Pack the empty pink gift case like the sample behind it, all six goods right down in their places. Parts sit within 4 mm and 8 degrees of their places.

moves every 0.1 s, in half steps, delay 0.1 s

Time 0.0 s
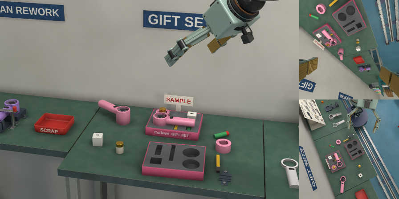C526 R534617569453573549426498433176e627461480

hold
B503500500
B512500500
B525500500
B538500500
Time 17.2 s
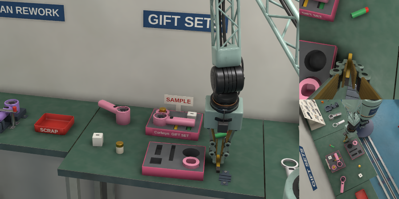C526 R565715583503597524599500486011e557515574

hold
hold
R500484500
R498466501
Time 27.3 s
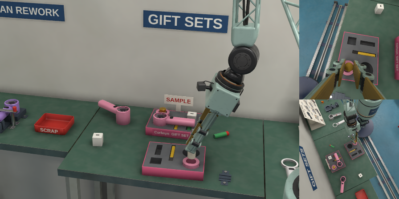C526 R540695570460592506513499599025e574499566

hold
hold
R499504498
R499508498502500499500
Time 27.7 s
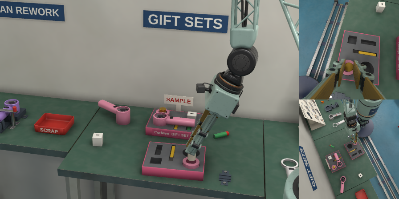C526 R540696570461592505512500599025e573500566

R499514498
R500518500
R500520500
R500522500
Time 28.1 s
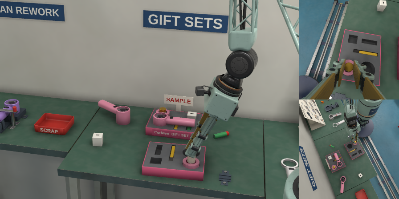C526 R540699569462592506512499599025e571503568

R500522500
R501522502
R500514500
hold
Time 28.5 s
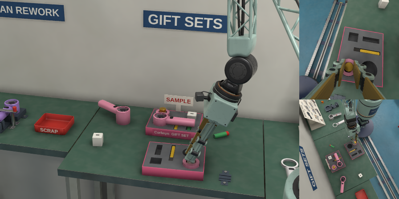C526 R540703570462592506512499599025e570508572

hold
hold
R500500500500500500513
hold
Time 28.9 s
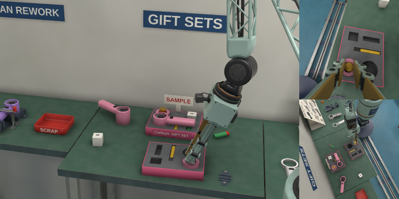C526 R540704569462592506512499599025e570508573

hold
hold
hold
hold
R500486500
